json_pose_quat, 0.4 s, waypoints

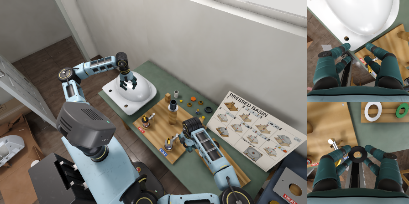R 412 -144 174, 1 -1 -100, -22 -98 1, 30, tips 19 -23 131, 19 23 131, -19 23 131, -19 -23 131. L 411 371 249, 0 0 -100, 81 -59 0, 33, tips 19 25 131, 19 -25 131, -19 -25 131, -19 25 131. Base. Camera 111 -288 1013, 35 47 -81, 74 -67 -7
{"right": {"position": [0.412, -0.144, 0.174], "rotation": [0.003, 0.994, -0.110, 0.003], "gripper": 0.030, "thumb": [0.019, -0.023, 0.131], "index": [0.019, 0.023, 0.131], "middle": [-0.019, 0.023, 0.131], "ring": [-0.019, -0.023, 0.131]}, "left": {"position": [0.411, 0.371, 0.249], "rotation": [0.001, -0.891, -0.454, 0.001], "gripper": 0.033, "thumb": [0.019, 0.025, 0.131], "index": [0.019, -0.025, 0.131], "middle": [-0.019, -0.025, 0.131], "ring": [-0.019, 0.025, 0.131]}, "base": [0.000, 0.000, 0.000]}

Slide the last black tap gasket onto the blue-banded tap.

{"right": {"position": [0.371, -0.055, 0.181], "rotation": [-0.001, 0.994, -0.110, -0.007], "gripper": 0.016, "thumb": [0.019, -0.021, 0.130], "index": [0.019, 0.019, 0.130], "middle": [-0.019, 0.018, 0.130], "ring": [-0.019, -0.020, 0.130]}, "left": {"position": [0.411, 0.370, 0.249], "rotation": [0.001, -0.893, -0.451, 0.003], "gripper": 0.034}, "base": [-0.001, 0.000, 0.000]}
